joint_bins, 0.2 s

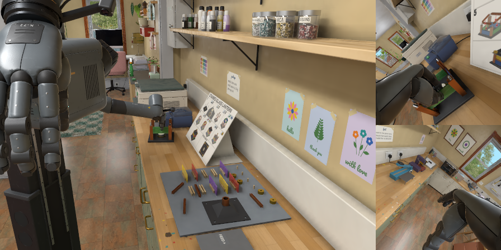R joints 62 114 -44 97 -100 91 -117, 479 -500 530, -1 0 -100, 50 -87 -1, 96, tips 17 -13 122, 29 106 123, 6 107 125, -18 107 121. L joints -43 24 33 97 -1 -65 83, 65 726 88, -5 10 -99, 31 -94 -11, 0, tips 17 -40 123, 24 -55 124, 6 -54 124, -14 -43 56. Torso joints 849. Base. Camera 740 -762 660, -31 89 -32, 94 33 0

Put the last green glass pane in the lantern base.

128 128 128 128 128 128 128 255 128 128 128 128 128 128 128 128 128 128 128 128 133 126 124 116 122 137 133 0 128 128 128 128 128 128 128 128 128 128 128 128 128 128 128 128
